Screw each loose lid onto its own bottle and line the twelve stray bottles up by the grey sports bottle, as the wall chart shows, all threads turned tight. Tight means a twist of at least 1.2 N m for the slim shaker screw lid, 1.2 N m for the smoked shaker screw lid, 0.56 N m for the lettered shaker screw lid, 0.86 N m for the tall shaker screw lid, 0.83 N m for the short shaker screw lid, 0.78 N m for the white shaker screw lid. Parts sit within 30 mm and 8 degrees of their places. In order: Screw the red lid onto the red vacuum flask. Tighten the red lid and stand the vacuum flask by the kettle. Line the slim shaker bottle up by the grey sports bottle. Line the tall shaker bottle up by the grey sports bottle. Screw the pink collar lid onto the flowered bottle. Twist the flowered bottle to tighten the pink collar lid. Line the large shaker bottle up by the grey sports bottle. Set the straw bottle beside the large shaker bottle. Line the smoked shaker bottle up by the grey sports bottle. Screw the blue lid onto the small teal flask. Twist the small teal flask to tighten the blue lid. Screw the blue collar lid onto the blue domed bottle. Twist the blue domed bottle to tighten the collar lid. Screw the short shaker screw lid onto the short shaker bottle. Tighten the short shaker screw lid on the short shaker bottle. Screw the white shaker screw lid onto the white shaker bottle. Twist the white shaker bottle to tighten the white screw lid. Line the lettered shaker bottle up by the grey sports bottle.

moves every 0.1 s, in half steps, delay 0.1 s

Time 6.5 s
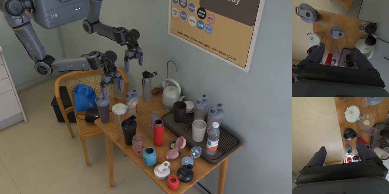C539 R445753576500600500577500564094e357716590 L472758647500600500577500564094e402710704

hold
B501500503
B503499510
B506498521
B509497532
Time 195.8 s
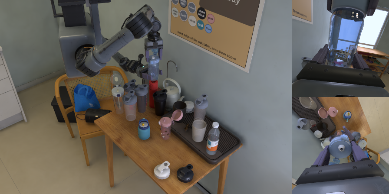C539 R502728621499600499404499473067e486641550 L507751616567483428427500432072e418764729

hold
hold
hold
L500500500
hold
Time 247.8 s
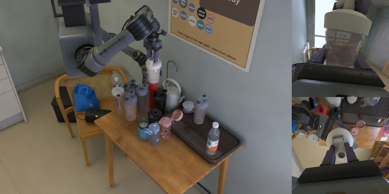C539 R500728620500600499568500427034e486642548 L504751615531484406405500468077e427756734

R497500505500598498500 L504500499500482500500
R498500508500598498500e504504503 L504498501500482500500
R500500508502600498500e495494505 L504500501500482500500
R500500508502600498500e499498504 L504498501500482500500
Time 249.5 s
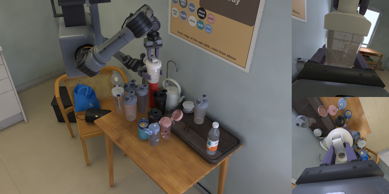C539 R501728623499600499404499471034e486641552 L506751616560483422421499439077e417764729

hold
hold
hold
hold
hold
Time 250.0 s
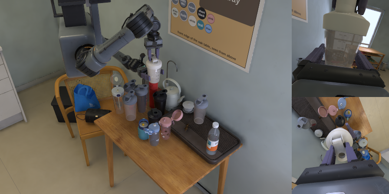C539 R502728624500600500403500475034e486641552 L506751616562483423422500437094e416765729

R500498500
hold
hold
hold
L495500507
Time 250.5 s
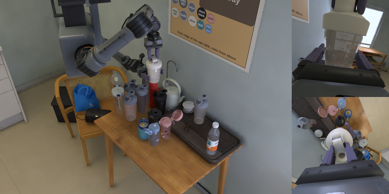C539 R502728623500600500403500475034e486641552 L507751616563483424423500436094e416765728

L486502518
L473508533
L462512547
L451514563
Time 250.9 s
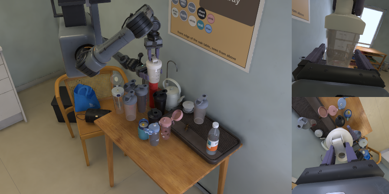C539 R502728623500600500403500475034e486641552 L502752621563483424423500436094e409762735

L442516574500496500500
L441518580500490500500
L445520583500486500500
L450522586500482500500
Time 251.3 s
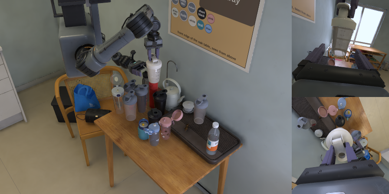C539 R501728624500600500403500475034e486641552 L489756638567484427426500432094e393751747

L452524588500478498500
L454524589500478498500
L456524587498480500500
L462522578498482498500
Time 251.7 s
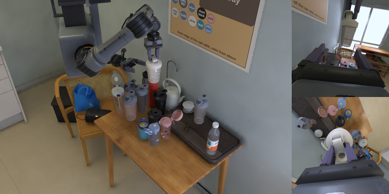C539 R501728623500600500403500475034e486641552 L478761657577484438438500422094e381737754

L469518561498486498500
L480514541
L489508526500496500500
L495502513
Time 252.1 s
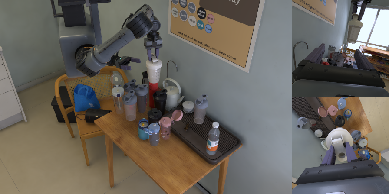C539 R501728623500600500403500475034e486641552 L472764668581483444444500417094e378732756

hold
hold
B499500500
B491503501
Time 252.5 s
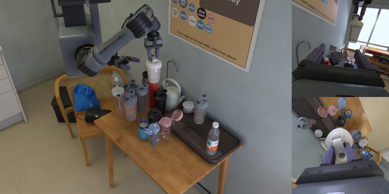C539 R501728623500600500403500475034e486641552 L472765670582483445445500417094e377731757

B476507503
L494502501500500500500 B463511504
B456514504
B458513504
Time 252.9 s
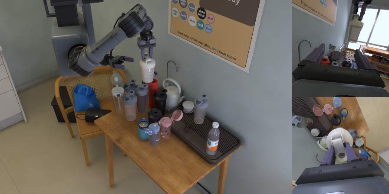C539 R486728626500600500403500474034e472641554 L456765672582483446445500416094e361731758

B467510503
B482506502
hold
hold
